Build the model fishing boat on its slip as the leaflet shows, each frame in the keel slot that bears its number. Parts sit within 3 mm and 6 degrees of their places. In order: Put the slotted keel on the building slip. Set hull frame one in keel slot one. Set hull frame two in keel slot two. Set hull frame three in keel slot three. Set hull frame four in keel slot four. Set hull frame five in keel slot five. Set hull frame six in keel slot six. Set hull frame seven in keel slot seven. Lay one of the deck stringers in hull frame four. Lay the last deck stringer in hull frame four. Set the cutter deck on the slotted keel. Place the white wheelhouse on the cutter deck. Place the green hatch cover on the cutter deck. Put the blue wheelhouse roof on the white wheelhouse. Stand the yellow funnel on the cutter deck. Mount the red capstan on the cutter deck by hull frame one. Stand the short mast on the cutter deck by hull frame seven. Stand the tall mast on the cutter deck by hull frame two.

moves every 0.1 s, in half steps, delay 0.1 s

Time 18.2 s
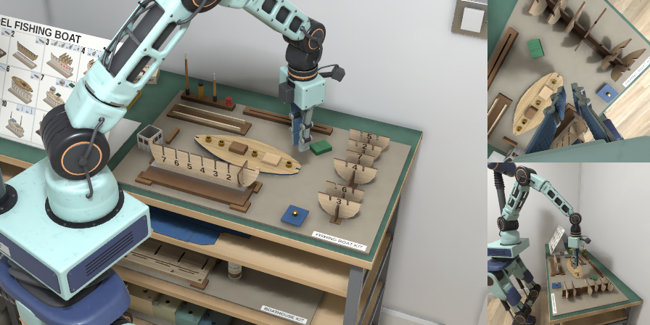C539 R537770600502600502544501410016e483648552

R563506520501536496500
R562506521502536497500
R562504521502536497500
R562504519500534497500
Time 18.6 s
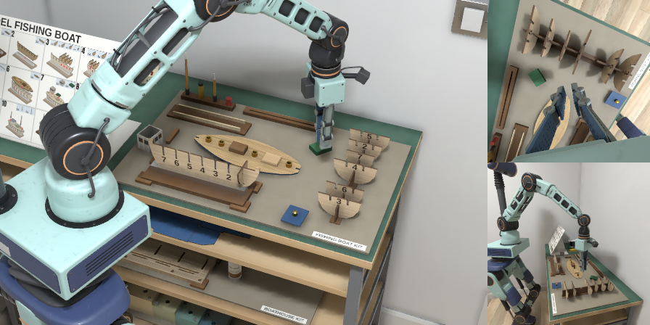C539 R550771604503600501518500402016e489656558

R561506520500534497500
R561506520500534497500
R563506520501536496500
R562506521502536497500
